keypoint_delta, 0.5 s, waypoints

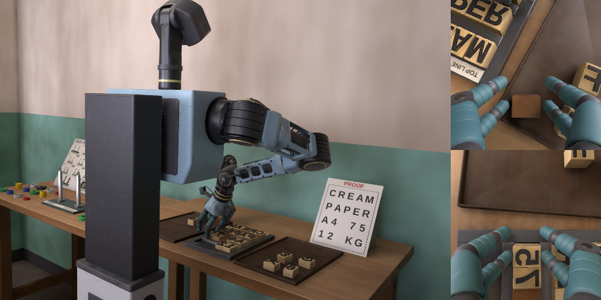R -42 444 1351, -30 91 29, 59 -6 80, 36, tips 19 -26 131, 19 26 131, -19 27 131, -19 -25 131. L -9 451 1516, -10 89 -44, -98 0 22, 47, tips 19 31 131, 19 -31 131, -19 -31 131, -19 32 131. Base. Camera 484, 0 12 99, 100 -4 0

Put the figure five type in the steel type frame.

R504502506491499487496503495t500500500i500500500m500491498r500504500 L500500500495500501504500499t500501500i500500500m500500500r500500500 B500500500
